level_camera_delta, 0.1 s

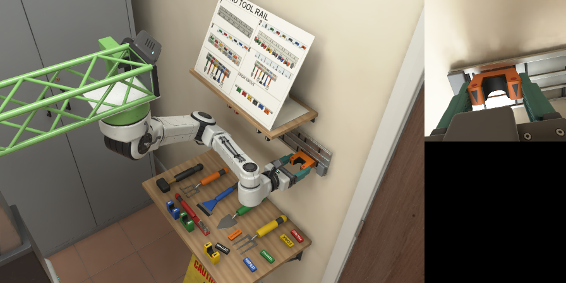R 296 976 949, 79 6 61, -61 0 79, 69. Base. Camera 1375, 0 68 74, 100 0 0

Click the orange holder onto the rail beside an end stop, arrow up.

R505501501500500500490 B500500500
